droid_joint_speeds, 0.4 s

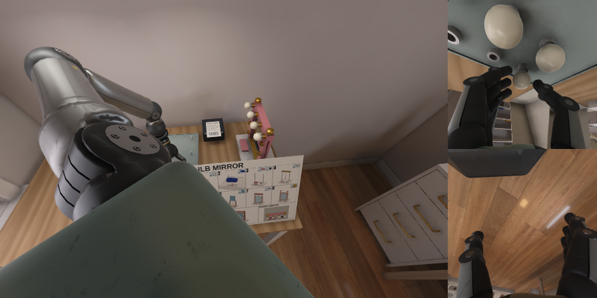R joints 10 26 -115 39 -2 -18 111, 92 -351 411, 0 -12 -99, 100 4 -1, 126, tips 0 -79 143, 23 77 145, 0 78 144, -23 78 145. L joints 45 96 -99 95 -43 27 -100, 199 511 810, -9 -46 -88, 99 -14 -4, 37, tips 0 28 145, 23 -26 147, 0 -27 147, -23 -26 147. Torso joints 807. Base. Head 49 53. Camera 101 58 1526, 40 45 -80, 75 -66 0

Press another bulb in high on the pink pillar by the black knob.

[0.00, 0.00, 0.00, 0.00, 0.00, 0.00, 0.00, 0.00, 0.000, 0.000, 0.000, 0.000, 0.000, 0.000, 0.000, 0.000, 0.000, 0.000, 0.000, 0.000, 0.00, 0.00, 0.00, 0.00, 0.00, 0.00, 0.00, 0.82, 0.000, -0.013, 0.000, 0.000, 0.014, 0.000, 0.000, 0.013, 0.000, 0.000, 0.014, 0.000, 0.000, 0.000, 0.000, 0.000, 0.00, 0.00]
